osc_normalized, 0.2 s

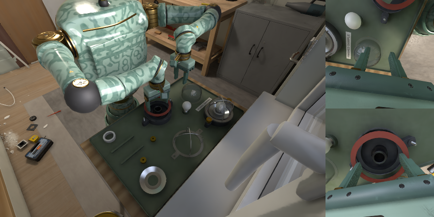R 370 4 82, 0 0 -100, -20 -98 0, 90. L 370 163 147, 0 0 -100, -100 1 0, 45. Base. Camera 758 -354 649, -47 47 -75, 71 70 0

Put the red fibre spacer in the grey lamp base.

[0.002, 0.002, -0.094, 0.000, 0.000, 0.000, -0.73, 0.000, 0.000, 0.000, 0.000, 0.000, 0.000, 0.18, 0.000, 0.000, 0.000]
